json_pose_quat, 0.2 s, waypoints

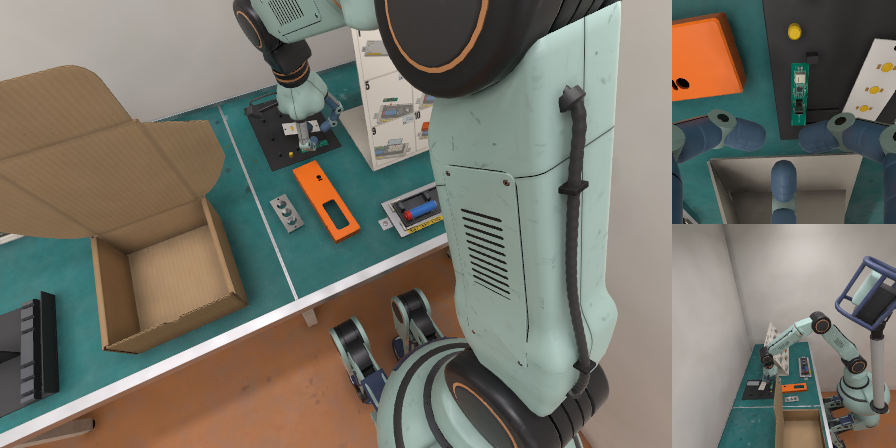R 502 27 58, -3 -21 -98, 83 -55 9, 25, tips 0 -22 133, 17 10 133, -17 9 133. Base. Head -25 63. Camera 64 184 547, 41 -19 -89, -42 -91 0
{"arm": {"position": [0.502, 0.027, 0.058], "rotation": [0.085, 0.879, 0.465, -0.061], "gripper": 0.025, "thumb": [0.000, -0.022, 0.133], "index": [0.017, 0.010, 0.133], "middle": [-0.017, 0.009, 0.133]}, "base": [0.000, 0.000, 0.000], "head": [-0.432, 1.100]}

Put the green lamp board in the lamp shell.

{"arm": {"position": [0.511, 0.024, 0.048], "rotation": [0.091, 0.877, 0.468, -0.061], "gripper": 0.021, "thumb": [0.000, -0.021, 0.133], "index": [0.017, 0.009, 0.133], "middle": [-0.017, 0.009, 0.132]}}
